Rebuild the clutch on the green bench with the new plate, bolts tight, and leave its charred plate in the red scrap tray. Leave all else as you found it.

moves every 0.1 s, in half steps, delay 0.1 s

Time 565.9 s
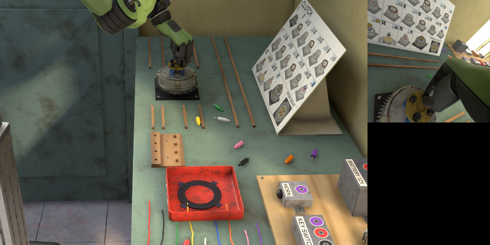C531 R502672630509600502574494433000t515537623i518557625m507544566r490542559e458612576

R496502498521564481500t503520492i503478490m500501498
R494502499516560481500t503521491i505478489m500501498
R496502501513550484500t503522490r500500499
R496500501508530490500
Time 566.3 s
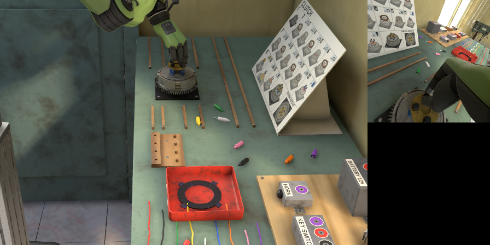C531 R501672630523597508543497410000t516537623i516556624m507545564r490543557e456613581

R497500499502512496500
Rt503523490i505477489m500500499
hold
Rt502519493i503482492
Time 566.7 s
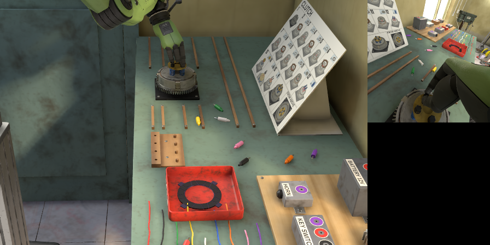C531 R501672630528596507529498404000t516537623i516556624m507545563r490543556e455613584

R498500501500498500500t501507498i501494498
R500498500498494501500t500499500i500501500m500500501
R501492502495478506500t500498500i500502500
R503484501489456512500
R505480504479428522500
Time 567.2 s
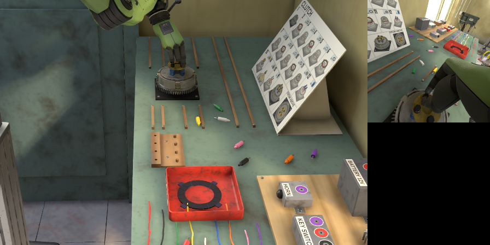C531 R501671630524597507539497408002t516535623i516559625m507545564r490543556e456613581

R507482507471408528500
R506488515467396526500t500498500i500501500m500499505r500498504
R503496522467394523500t499498501i499502501m500500504r500498506
R500500524470394513500i499503501m499499506r500498507
